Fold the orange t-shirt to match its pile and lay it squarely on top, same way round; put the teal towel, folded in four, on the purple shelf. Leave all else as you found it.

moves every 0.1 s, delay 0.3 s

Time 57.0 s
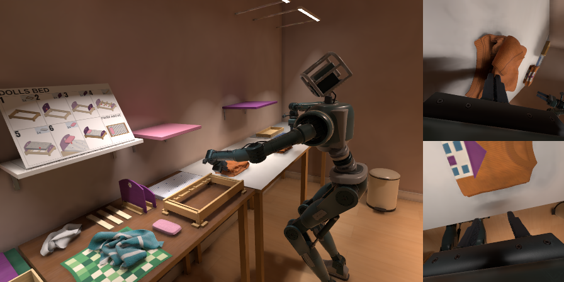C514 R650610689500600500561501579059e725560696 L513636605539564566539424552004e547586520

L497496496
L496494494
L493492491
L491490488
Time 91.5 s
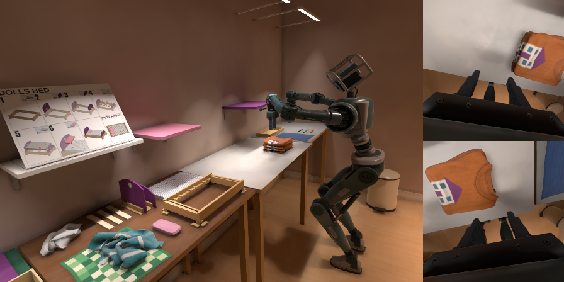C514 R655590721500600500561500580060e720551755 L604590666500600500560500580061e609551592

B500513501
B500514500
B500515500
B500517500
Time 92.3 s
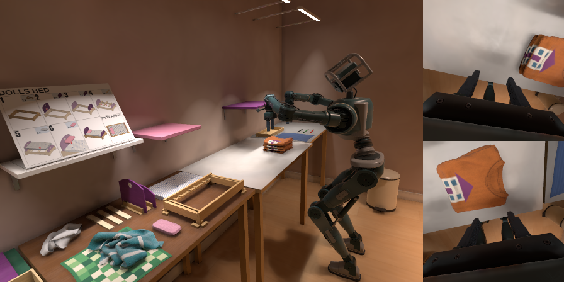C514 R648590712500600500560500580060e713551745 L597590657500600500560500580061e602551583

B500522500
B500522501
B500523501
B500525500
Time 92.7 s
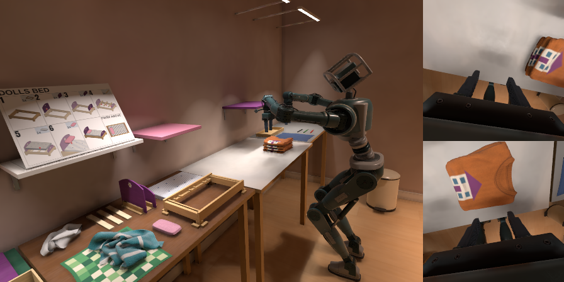C514 R644590706500600500560500580060e709551740 L593590651500600500560500580061e598551578

B500526500
B500527500
B500528501
B500529500
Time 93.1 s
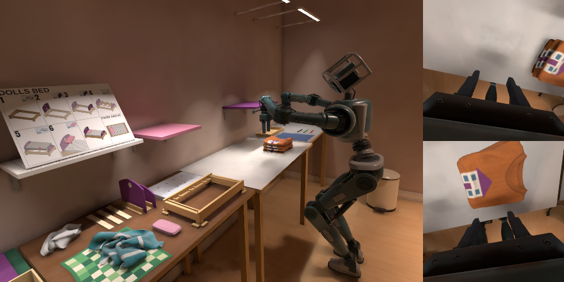C514 R637590697500600500560500580060e702551730 L586590642500600500560500580061e590551568

B500529500
B500530500
B500531501
B500532501
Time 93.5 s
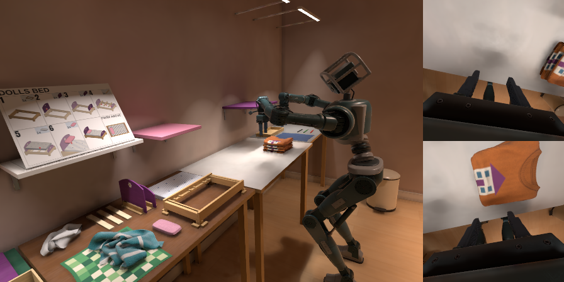C514 R630590688500600500560500580060e694551721 L579590632500600500560500580061e583551558

B500533501
B500533500
B500534500
B500535500
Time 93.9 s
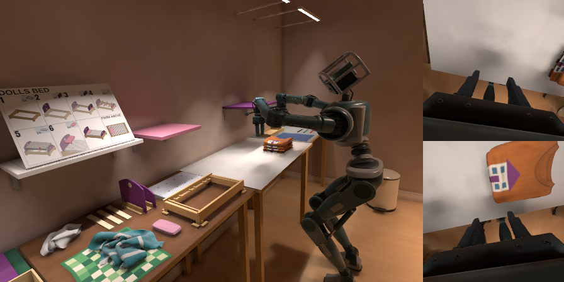C514 R622590677500600500560500580060e686551710 L571590622500600500560500580061e575551547

B500536501
B500536501
B500537500
B500538500
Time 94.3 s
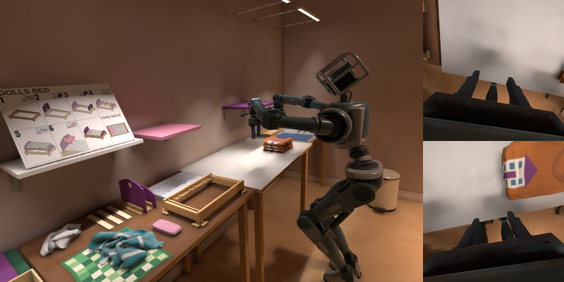C514 R613590666500600500560500580060e677551698 L562590610500600500560500580061e567551535

B500538500
B500539501
B500539501
B500540501
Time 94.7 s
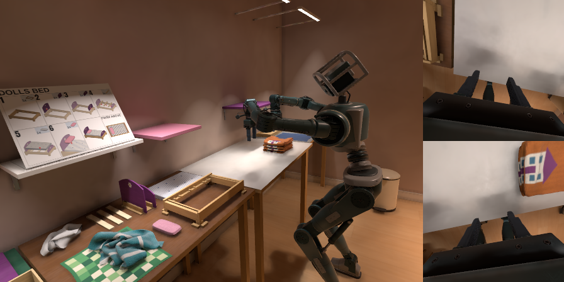C514 R604590653500600500560500580060e668551686 L553590598500600500560500580061e557551523

B500540500
B500541500
B500541500
B500541501
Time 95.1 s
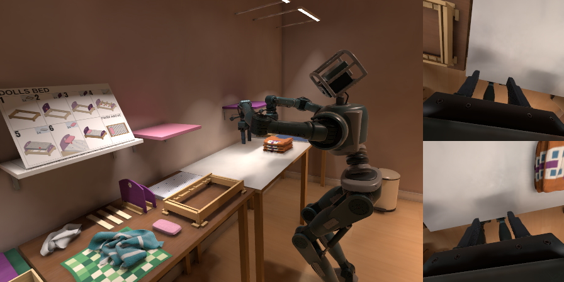C514 R594590640500600500560500580060e658551672 L543590584500600500559500580061e548551509

B500541501
B500542501
B500543500
B500543500
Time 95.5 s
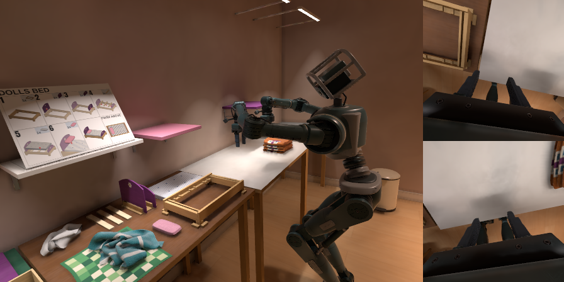C514 R584590626500600500560500580060e647551659 L533590570500600500559500581061e537551495

B500543500
B500543501
B500543501
B500543501
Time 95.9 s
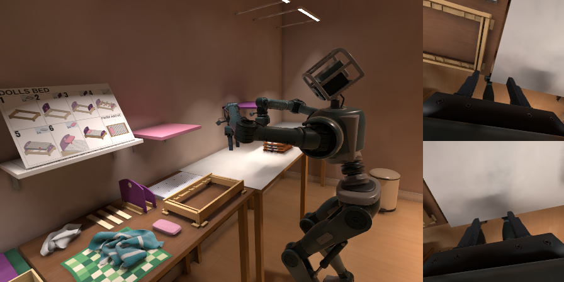C514 R573590612500600500560500580060e636551644 L522590556500600500559500581061e527551481

B500543500
B500544500
B500544501
B500543501
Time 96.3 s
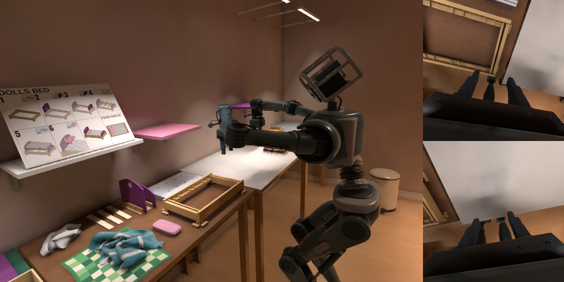C514 R562590597500600500559500580060e625551630 L511590541500600500559500581061e516551466

B500543501
B500544500
B500544500
B500543500
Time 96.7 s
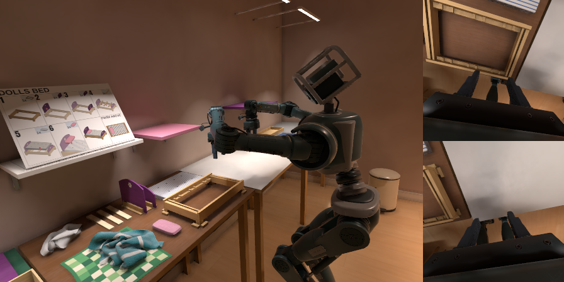C514 R551590582500600500559500581060e614551615 L500590526500600500559500581061e505551451

B500543501
B500543501
B500543501
B500542500
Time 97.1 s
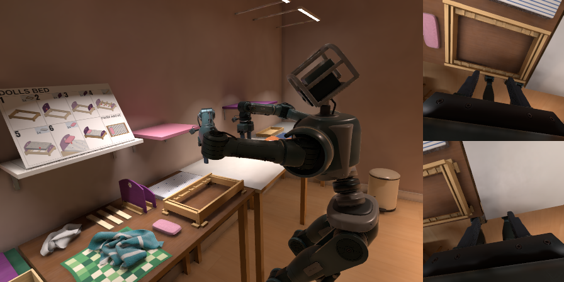C514 R540590567500600500559500581060e603551600 L490590511500600500559500581061e495551436

B500542500
B500542500
B500542501
B500541501
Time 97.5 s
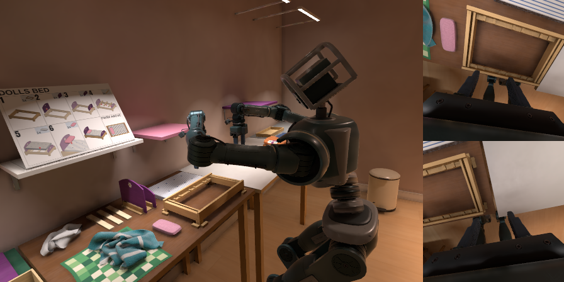C514 R531590555500600500559500581060e595551590 L480590498500600500559500581061e487551425

B500540501
B500540500
B500540500
B500540500
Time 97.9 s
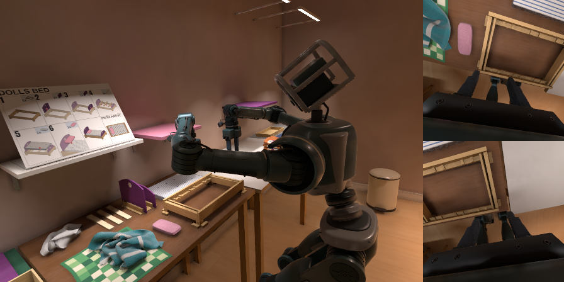C514 R519590539500600500559500581060e582551572 L469590482500600500559500581061e474551408

B500539501
B499538501
B499537501
B500537500
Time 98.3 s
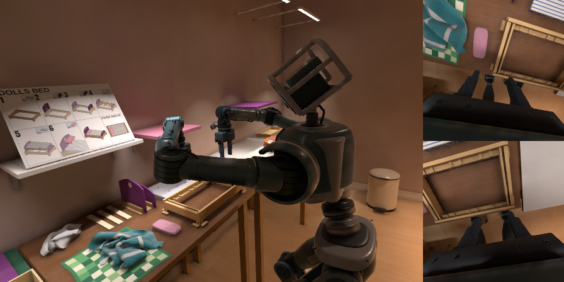C514 R509590525500600500559500581060e573551559 L459590469500600500558500581061e464551394

B501536500
B500536500
B500535501
B500535501
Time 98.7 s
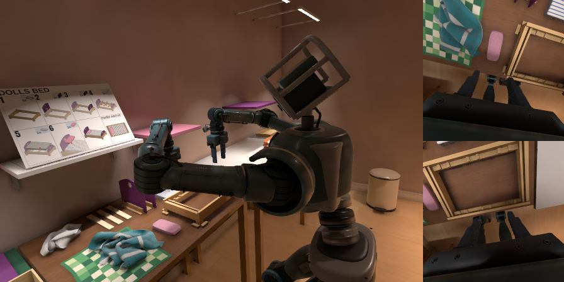C514 R500590512500600500559500581060e563551546 L450590456500600500558500581061e455551381

B500534501
B500533500
B500532500
R500500500 B500531500
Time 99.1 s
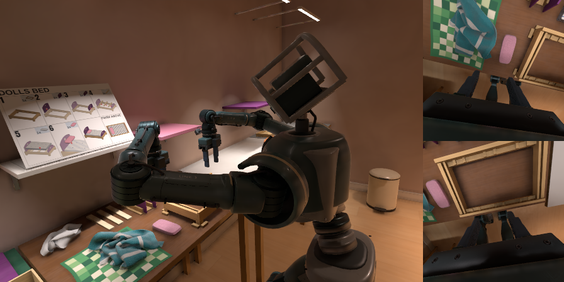C514 R491590500500600500559500581060e555551534 L441590444500600500558500581061e447551369

B500530500
B500529500
B500529501
B500528501
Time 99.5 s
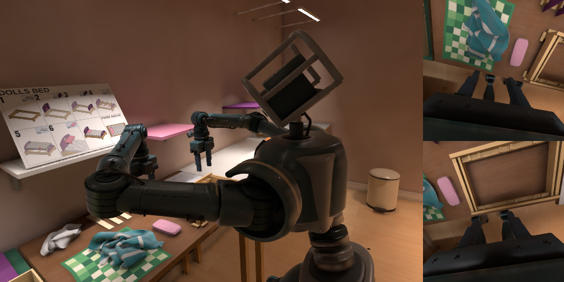C514 R483590490500600500559500581060e547551524 L433590433500600500558500581061e439551359

B500527500
B500526500
B500525500
B500524501
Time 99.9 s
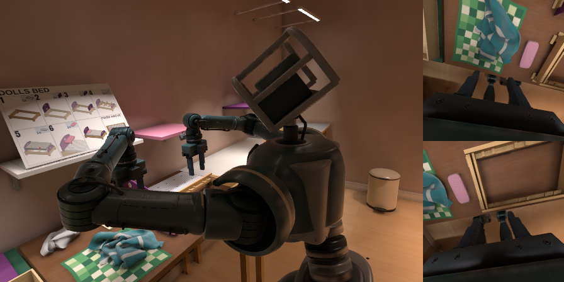C514 R477590481500600500558500581060e542551516 L427590424500600500558500581061e434551351

B500523500
B500522500
B500521500
B500520501
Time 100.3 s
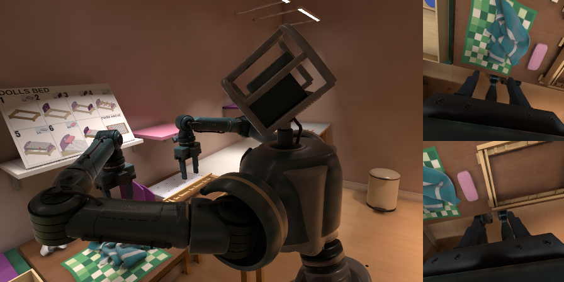C514 R470590471500600500558500581060e534551506 L420590415500600500558500582061e427551341

B500519501
B500518500
B500517500
B500516500
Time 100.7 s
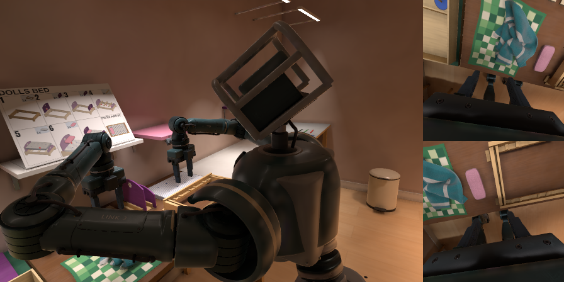C514 R465590464500600500558500581060e529551499 L415590408500600500558500582061e422551334

B500514500
B500513500
B500512500
B500511500
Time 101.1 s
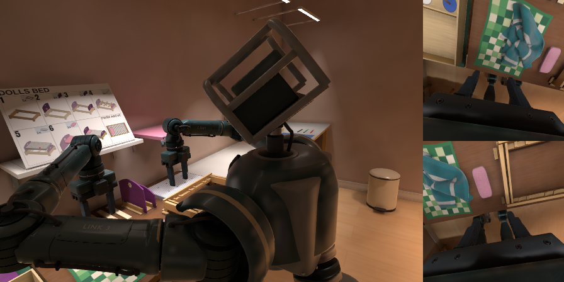C514 R461590458500600500558500581060e525551494 L411590402500600500558500582061e418551328

B500510500
B500509500
B500508500
B500507500
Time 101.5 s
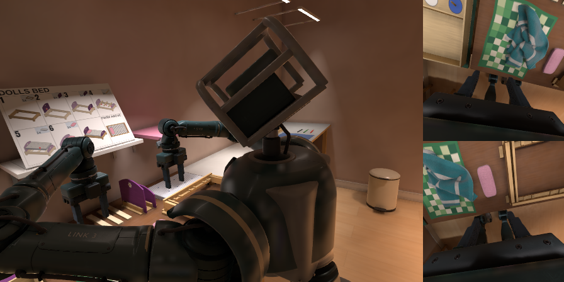C514 R458590454500600500558500581060e522551490 L408590398500600500558500582061e415551324

B500505500
B500504500
B500503500
hold
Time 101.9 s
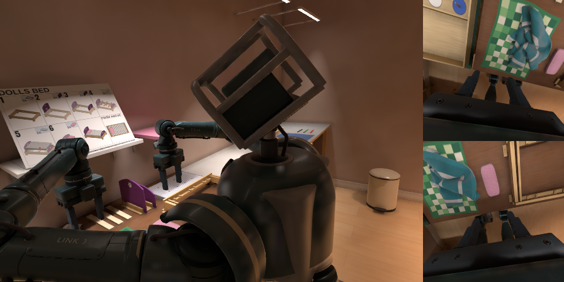C514 R456590452500600500558500581060e520551487 L406590395500600500558500582061e414551322

hold
hold
B501501500
B510505498
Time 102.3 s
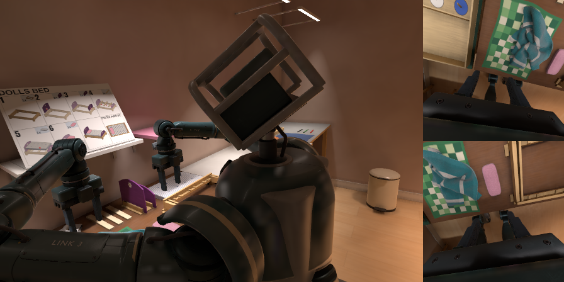C514 R456590451500600500558500581060e520551487 L406590394500600500558500582061e413551321

B524511496
B539516493
B546520492
B547520491
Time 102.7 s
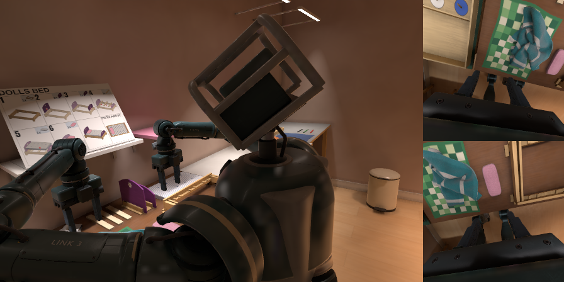C514 R454589452500600500559500581060e516551488 L404589395499600500558500581061e408551323

B539517493
B526511495
hold
hold
